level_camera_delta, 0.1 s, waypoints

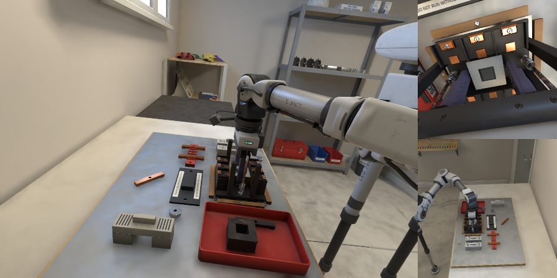R 116 294 515, 0 100 0, 3 0 100, 64. Base. Camera 364, 4 38 93, 99 -10 0

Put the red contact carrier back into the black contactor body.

R500450500500499500500 B500500500
